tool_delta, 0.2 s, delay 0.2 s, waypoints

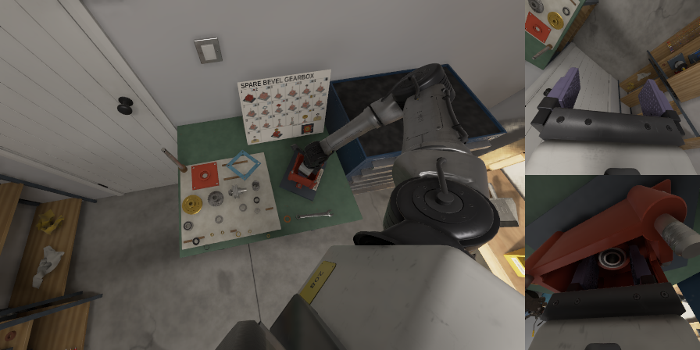R 204 765 327, -1 100 0, 64 1 77, 50. L -508 196 -127, 0 100 0, -68 0 -74, 94. Base. Head -47 68. Camera 1628, 0 93 37, 100 0 0

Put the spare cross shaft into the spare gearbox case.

R502498434499499500500 L500500500 B500500500
